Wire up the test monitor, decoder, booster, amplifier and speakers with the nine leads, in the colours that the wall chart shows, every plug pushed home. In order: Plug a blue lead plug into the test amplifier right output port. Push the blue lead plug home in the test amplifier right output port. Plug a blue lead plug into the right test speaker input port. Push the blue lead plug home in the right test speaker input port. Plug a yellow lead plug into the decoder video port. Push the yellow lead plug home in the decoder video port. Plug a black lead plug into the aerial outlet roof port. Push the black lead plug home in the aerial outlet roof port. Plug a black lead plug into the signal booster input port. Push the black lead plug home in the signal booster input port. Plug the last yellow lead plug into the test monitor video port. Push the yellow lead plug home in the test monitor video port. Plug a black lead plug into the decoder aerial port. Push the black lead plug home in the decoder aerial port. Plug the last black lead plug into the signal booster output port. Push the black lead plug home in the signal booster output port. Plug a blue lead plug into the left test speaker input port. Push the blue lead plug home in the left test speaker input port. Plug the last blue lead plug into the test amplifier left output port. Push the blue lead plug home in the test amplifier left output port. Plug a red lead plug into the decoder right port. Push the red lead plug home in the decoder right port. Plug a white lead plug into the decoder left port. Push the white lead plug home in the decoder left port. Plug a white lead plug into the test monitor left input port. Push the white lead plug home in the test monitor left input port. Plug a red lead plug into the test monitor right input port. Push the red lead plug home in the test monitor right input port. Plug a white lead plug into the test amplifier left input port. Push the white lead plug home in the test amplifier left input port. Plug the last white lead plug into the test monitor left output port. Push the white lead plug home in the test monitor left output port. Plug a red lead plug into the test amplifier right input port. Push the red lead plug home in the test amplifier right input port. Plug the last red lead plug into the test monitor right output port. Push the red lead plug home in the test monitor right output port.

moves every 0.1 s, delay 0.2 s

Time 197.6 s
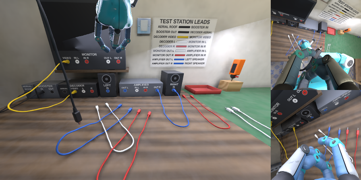C520 R487493326474575561529566431000t500517597i515500623m500484570r485500623e573448292 L475398301534576555540435565000t500483597i510500622m500516570r490500622e411412261 E500520

hold
hold
L496499499500499500500
L477499500502495499500
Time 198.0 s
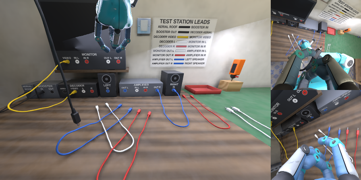C520 R487493326474575561529566431000t500517597i515500623m500484570r485500623e573448292 L475398301534576555540435565000t500483596i510500622m500516570r490500622e411412261 E500520

L456500500504491498500
L444500500504489498500
L443500500504489498500
L446500501504489499500
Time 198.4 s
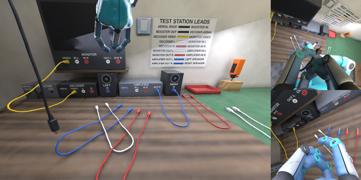C520 R487493326474575561529566431000t500517597i515500623m500484570r485500623e573448292 L463399302530574560533432566000t500483596i510500622m500516570r490500622e400415258 E500520

L446501501504488499500
L444501501505488499500
L444500500505489499500
L445500500504489499500
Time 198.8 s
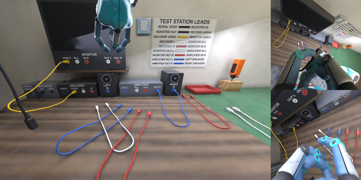C520 R487493326474575561529566431000t500517597i515500623m500484570r485500623e573448292 L439400303521569569520428566000t500483597i510500622m500516570r490500622e386421251 E500520

L446500501504488499500
L446500501505488500500e480514478
L445500501505488500500
L445500500505488500500
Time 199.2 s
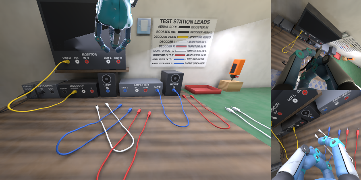C520 R487493326474575561529566431000t500517597i515500623m500484570r485500623e573448292 L415400304510564576508423563000t500483596i510500622m500516570r490500622e376428242 E500520

L448501503504489500500
L464502515503494500500
L481504527
L490505534500499501500
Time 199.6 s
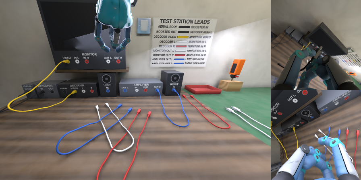C519 R487493326474575561529566431000t500517597i515500623m500484570r485500623e573448292 L392401305497559581497419559000t500483596i510500622m500516570r490500622e371433237 E500520

L492505534
L491505533
L490504533
L490504533
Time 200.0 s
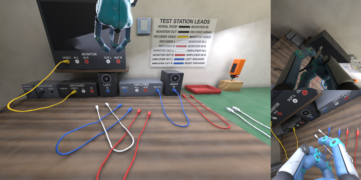C520 R487493326474575561529566431000t500517597i515500623m500484570r485500623e573448292 L387403320496559581497419559000t500483596i510500622m500516570r490500622e373433243 E500520

L491505533
L491505533
L490504533
L490504533
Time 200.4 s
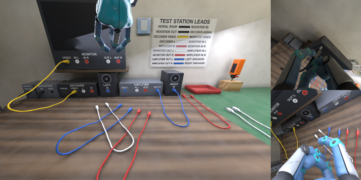C520 R487493326474575561529566431000t500517597i515500623m500484570r485500623e573448292 L383406335496559581497419559000t500483596i510500622m500516570r490500622e377432251 E500520

L490505533
L490505533
L491505530
L495509513
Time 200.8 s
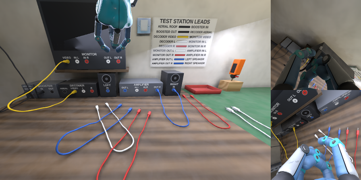C520 R487493326474575561529566431000t500517597i515500623m500484570r485500623e573448292 L378408350496559581497419559000t500483597i510500622m500516570r490500622e385431260 E500520

L499514493e479512487
L498522478e465519472
L500530472
L502537469
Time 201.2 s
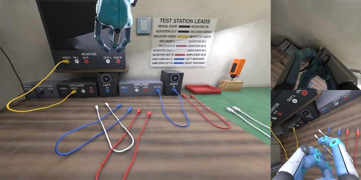C520 R487493326474575561529566430000t500517597i515500623m500484570r485500623e573448292 L376414353496558581497419558000t500483596i510500622m500516570r490500622e379435257 E500520

L503540467498501499500
L502540466497501499500
L502540466497501500500
L502541466497501500500
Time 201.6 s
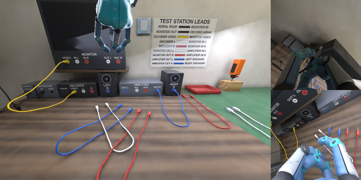C520 R487493326474575561529566430000t500517597i515500623m500484570r485500623e573448292 L377431340496559580497420559000t500483596i510500622m500516570r490500622e366444240 E500520

L502541466497500500500
L502540466497500500500
L502540466497501499500
L502542467497501499500
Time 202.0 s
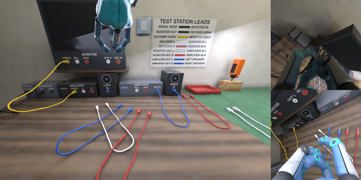C520 R487493326474575561529566430000t500517597i515500623m500484570r485500623e573448292 L378449326495562578497422562000t500483596i510500622m500516570r490500622e362448220 E500520

L502543471497500500500e502506464
L503545485497500500500e501505480
L504547501497501500500
L504548516496500499500
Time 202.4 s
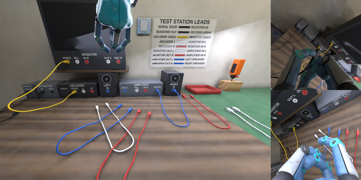C519 R487493326474575561529566431000t500517597i515500623m500484570r485500623e573448292 L379468313496565576497424565000t500483596i510500622m500516570r490500622e362450205 E500520

L505545526496500499500
L505543530497500500500
L505543530498500500500
L505543529498500500500
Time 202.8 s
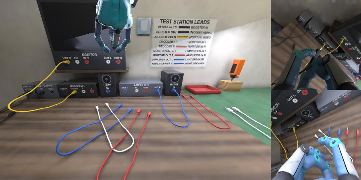C520 R487494326474575561529566431000t500517597i515500623m500484570r485500623e573448292 L381489321497569572497428569000t500483597i510500622m500516570r490500622e361450216 E500520

L505542529497500500500
L505542529497500500500
L505542529498500500500
L505543529498500500500
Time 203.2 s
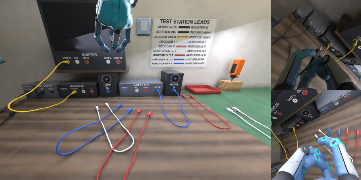C520 R487494326474575561529566431000t500517597i515500623m500484570r485500623e573448292 L383508334497572569497431572000t500483596i510500622m500516570r490500622e361455233 E500520

L505543529497500500500
L506542530497500500500e511522539
L507541529498500500500e514520538
L512539528499500500500
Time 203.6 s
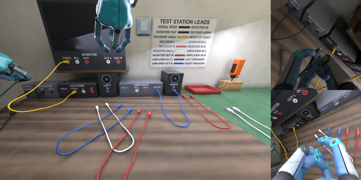C520 R487494326474575561529566431000t500517597i515500623m500484570r485500623e573448292 L385527347497575566496434575000t500483596i510500622m500516570r490500622e364465250 E500520

L518536526499500500500
L524527521
L527516515
L522507511
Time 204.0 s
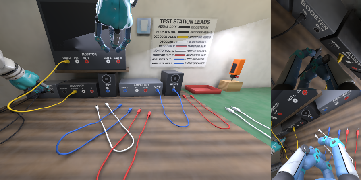C520 R487493326474575561529566431000t500517597i515500623m500484570r485500623e573448292 L391544359497577564496436577000t500483596i510500622m500516570r490500622e371474264 E500520

L513503509
L505500506
hold
L500498499
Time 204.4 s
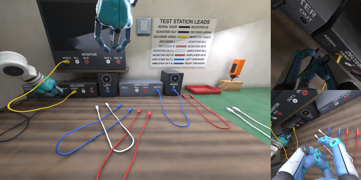C520 R487493326474575561529566431000t500517597i515500623m500484570r485500623e573448292 L399548364497577564496436577000t500483596i510500622m500516570r490500622e375478269 E500520

hold
hold
L500498501
L500498503501499500500
L500498504
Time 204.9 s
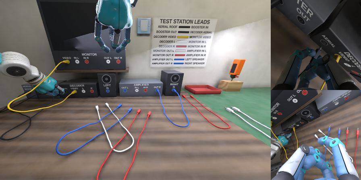C520 R487493326474575561529566431000t500517597i515500623m500484570r485500623e573448292 L399548365497577564497436577000t500483597i510500622m500516569r490500622e375478269 E500520

L500499504
L500498504
L500498505
L499498505
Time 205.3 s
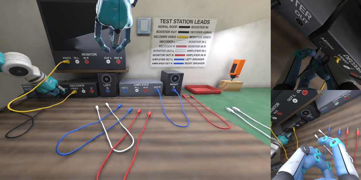C520 R487493326474575561529566431000t500517597i515500623m500484570r485500623e573448292 L399548367497576565496435576000t500483596i510500622m500516570r490500622e377478271 E500520

L500498504
L500498504
L500498504
L500498505
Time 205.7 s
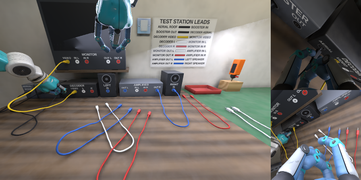C519 R487493326474575561529566431000t500517597i515500623m500483570r485500623e573448292 L398548369497576565496435576000t500483597i510500622m500516570r490500622e378479272 E500520

L500498506
hold
hold
L500498502
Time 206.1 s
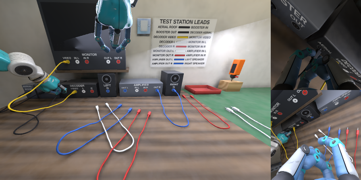C519 R487493326474575561529566431000t500517597i515500623m500484570r485500623e573448292 L398548370497577564496436576000t500483596i510500622m500516570r490500621e378479273 E500520

L500498500
L500499500
hold
hold
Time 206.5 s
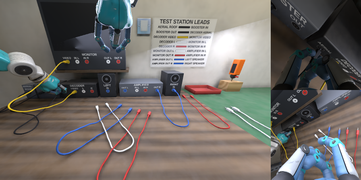C520 R487493326474575561529566431000t500517597i515500623m500484570r485500623e573448292 L398548369497576565496435576000t500483596i510500622m500516570r490500622e378479272 E500520

Li498500498r502500497
Li509500499r491500499
hold
Li509500499r491500499
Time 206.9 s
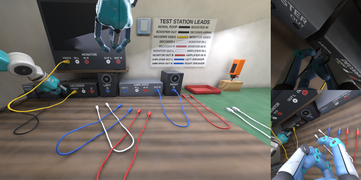C520 R487493326474575561529566431000t500517597i515500623m500484570r485500623e573448292 L398548369497576565496435576000t500483596i512500622m500516570r488500621e378479272 E500520

Li503500501r497500501
Li498500502r501500502
Lr504500502
Lr504500502
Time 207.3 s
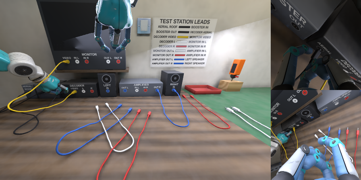C520 R487493326474575561529566431000t500517597i515500623m500484570r485500623e573448292 L398548369497576565496435576000t500483596i518500622m500516570r481500621e378479272 E500520

Li498500500
hold
L500498499
hold
L500498498
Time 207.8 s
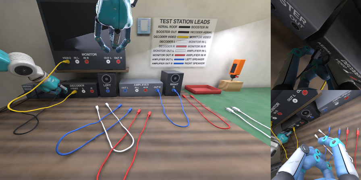C520 R487493326474575561529566431000t500517597i515500623m500484570r485500623e573448292 L398548369497576565496435576000t500483597i515500623m500517569r485500623e378479272 E500520

L500499493
L500500488
L500501488500501500500
L500502491
L500501495
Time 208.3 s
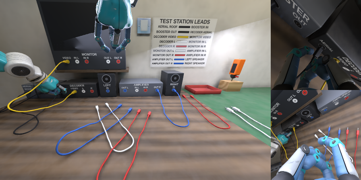C520 R487493326474575561529566431000t500517597i515500623m500484570r485500623e573448292 L398548366497576565496435576000t500483596i515500623m500516570r485500623e376479270 E500520

hold
hold
hold
Li486500495r515500494
Li483500491r518500490
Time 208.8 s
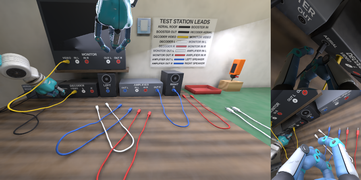C520 R487493326474575561529566431000t500517597i515500623m500484570r485500623e573448292 L398549365497576565496435576000t500483597i515500623m500516569r485500623e375479269 E500520

Li483500490r518500489
Li483500488r517500488
Li483500488r517500488
hold
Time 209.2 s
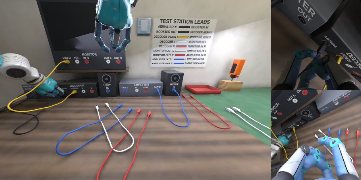C520 R487493326474575561529566430000t500517597i515500623m500484570r485500623e573448292 L398549365497576565496435576000t500483596i507500620m500516570r493500620e375479269 E500520

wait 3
L501499501
L501499504
L501498506e505498506
L501497509500500500500
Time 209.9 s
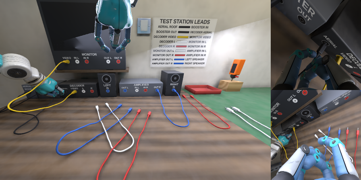C519 R487493326474575561529566431000t500517597i515500623m500484570r485500623e573448292 L398549365497576564496436576000t500483596i507500619m500516570r494500619e376479270 E500520

L501496511
L501496512
L501497513
L500495514
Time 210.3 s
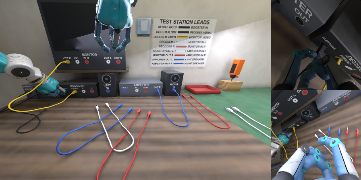C519 R487493326474575561529566431000t500517597i515500623m500484570r485500623e573448292 L399550367497577563496436577000t500483596i507500619m500516570r494500619e378479272 E500520

hold
L500494512
L500495506
L499495499
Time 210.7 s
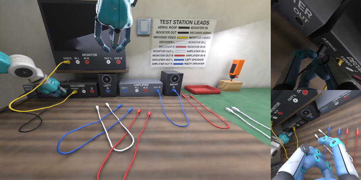C519 R487493326474575561529566431000t500517597i515500623m500483570r485500623e573448292 L399550368497578563496437578000t500483596i506500618m500516570r494500618e378479273 E500520

L499495498
hold
hold
hold
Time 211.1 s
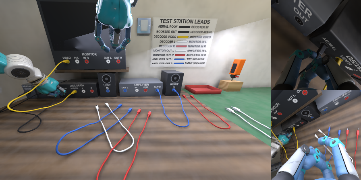C520 R487493326474575561529566431000t500517597i515500623m500484570r485500623e573448292 L399550367497577564496436577000t500483596i506500618m500516570r494500619e377479271 E500520

Li501500499r500500499
Li509500500r491500500
hold
Li509500499r491500499
L500499499i507500503r492500503
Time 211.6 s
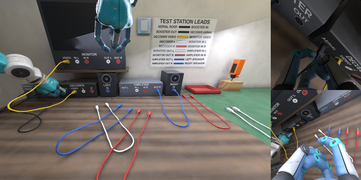C520 R487493326474575561529566431000t500517597i515500623m500483570r485500623e573448292 L399549367497576564496436576000t500483596i512500618m500516570r488500618e377479271 E500520

Li503500504r497500504
Li498500503r502500503
Li498500503r503500502
hold
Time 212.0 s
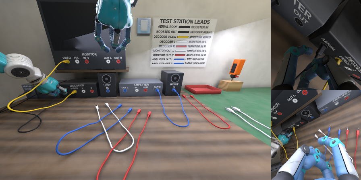C520 R487493326474575561529566431000t500517597i515500623m500484570r485500623e573448292 L399549367497576564496436576000t500483596i517500621m500516570r483500622e377479271 E500520

Li499500501
hold
hold
L500489490500497500500
L500480480499493500500
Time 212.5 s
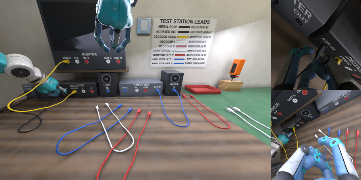C520 R487493326474575561529566431000t500517597i515500623m500484570r485500623e573448292 L399549367497577564496436576000t500483596i515500623m500516570r485500623e377479271 E500520

L498478477499488500500
L494484480499484500500
L489490482499482500500
L486494483499482499500
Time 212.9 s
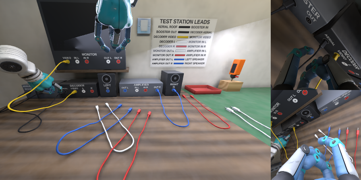C519 R487493326474575561529566431000t500517597i515500623m500484570r485500623e573448292 L397542359487577562484437576000t500483597i515500623m500516569r485500623e373474266 E500520

L484496483498482499500e497494497
L483498483498482499500
L482499484498482500500
L481501485498482500500
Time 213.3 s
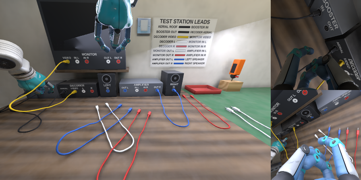C520 R487493326474575561529566431000t500517597i515500623m500484570r485500623e573448292 L390541351472579554463439570000t500483596i515500623m500516570r485500623e371472264 E500520

L481501485499482499500
L482502485499482499500
L482503485499482499500
L482505486499482499500
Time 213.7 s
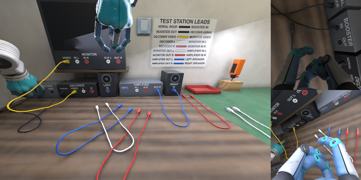C520 R487493326474575561529566431000t500517597i515500623m500483570r485500623e573448292 L382542345459580543445441559000t500483596i515500623m500516570r485500623e371473263 E500520

L483508486499482498500
L484510487499483498500
L485511488499487499500
L487510489499491500500
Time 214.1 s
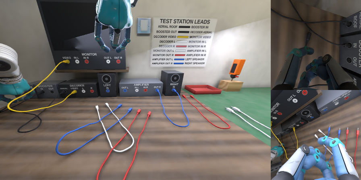C520 R487493326474575561529566431000t500517597i515500623m500484570r485500623e573448292 L374546339452582530430443543000t500483596i515500623m500516569r485500623e370475263 E500520

L492505493
L497501497500499500500
hold
hold
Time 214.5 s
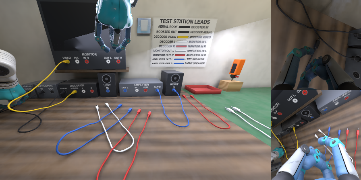C520 R487493326474575561529566431000t500517597i515500623m500484570r485500623e573448292 L370549336450582526427443538000t500483596i515500623m500516570r485500623e370476262 E500520

L492504503500498500500
L484510507500496500500e505504507
L485513507500496500500e505505506
L491511504
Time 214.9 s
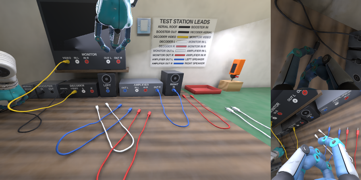C520 R487493326474575561529566431000t500517597i515500623m500484570r485500623e573448292 L367552337449583524425444535000t500483596i515500623m500516569r485500623e371477263 E500520

L497509500500499500500
L499506499
L500503500
hold
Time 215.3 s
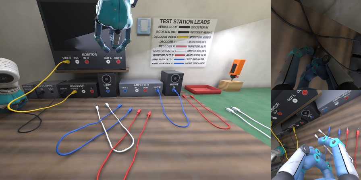C520 R487494326474575561529566431000t500517597i515500623m500484570r485500623e573448292 L365556338448583523425444534000t500483596i515500623m500516570r485500623e372480265 E500520

hold
hold
Li485500494r514500495
Li484500492r516500492
Li484500492r516500492
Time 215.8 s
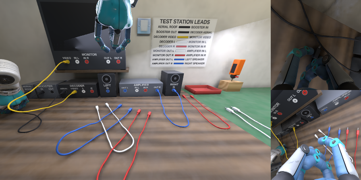C520 R487494326474575561529566431000t500517597i515500623m500484570r485500623e573448292 L365557339448583523425444534000t500483596i512500622m500516569r487500622e372480265 E500520

Li483500489r518500489
Lr517500489
hold
Li483500489
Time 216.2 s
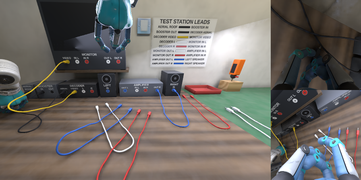C520 R487494326474575561529566431000t500517597i515500623m500484570r485500623e573448292 L365557339448583523425444534000t500483596i510500621m500516569r490500621e372480265 E500520

hold
hold
L501488499500502500500
L502477499500505500500
L503474499501510501500
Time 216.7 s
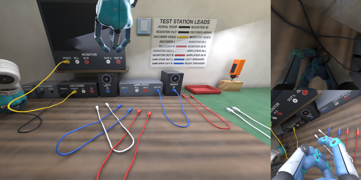C520 R487494326474575561529566430000t500517597i515500623m500483570r485500623e573448292 L365555338449583523425444535000t500483596i510500621m500516569r490500621e372479265 E500520

L503477499501515501500
L504479502500517501500
L506480505501517501500
L508485509501518501500
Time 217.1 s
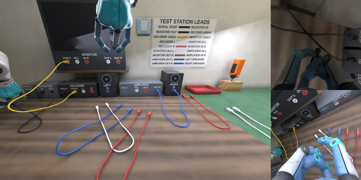C520 R487494326474575561529566431000t500517597i515500623m500484570r485500623e573448292 L366546339453582533434442548000t500483596i510500621m500516569r490500621e368473259 E500520

L510489511501518501500
L511494513501518500500
L512497514501518500500
L512500515501517501500
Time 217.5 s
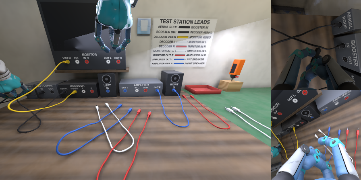C520 R487494326474575561529566431000t500517597i515500623m500484570r485500623e573448292 L371541344463581546449441563000t500483596i510500621m500516570r490500621e367471257 E500520

L512501515501517501500
L511502515501518500500
L511502515501518500500
L510503515502518500500
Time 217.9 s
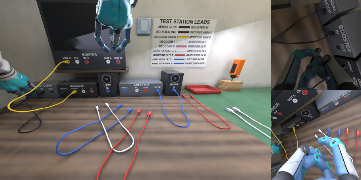C520 R487494326474575561529566430000t500517597i515500623m500484570r485500623e573448292 L376542351476580555468440573000t500483596i510500621m500516569r490500621e368472258 E500520

L509504515501517500500e504501508
L506506515501516500500
L505507516501515500500
L502509514501509500500
